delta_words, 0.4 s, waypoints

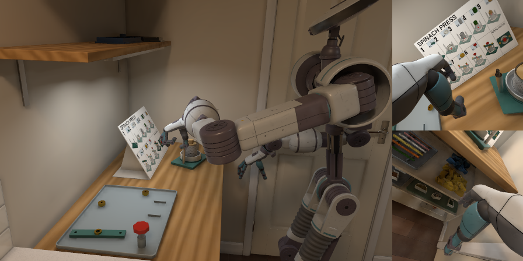R 359 803 1594, 10 99 5, -97 8 23, 119, tips 21 -14 152, 30 130 154, 6 130 155. L -91 544 1369, -1 100 3, 97 2 -23, 31, tips 24 -22 137, 24 -92 136, 8 -55 93. Base. Camera 1555, 1 31 95, 100 -3 0

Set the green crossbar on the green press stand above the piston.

R right 0 tipaway 0t500500500i500500500m500500500 L left 64 down 20 near 136 ccw 27 tipright 1 close 4t500497498i500501499m500501500 B500500500
